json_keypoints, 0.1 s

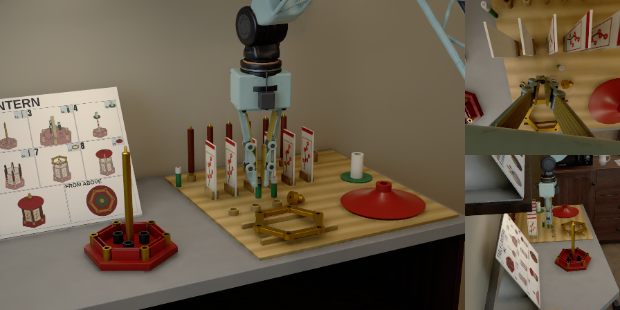R 877 84 82, 1 1 -100, -23 -97 -1, 12. Camera -580 852 675, 86 -41 -31, -44 -90 0
{"arm": {"points": [876.1, 83.5, 201.9, 880.5, 100.1, 82.1, 873.0, 68.8, 81.8]}}

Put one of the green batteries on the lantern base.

{"arm": {"points": [866.2, 118.1, 224.9, 866.0, 128.4, 105.0, 865.7, 108.4, 104.9]}}
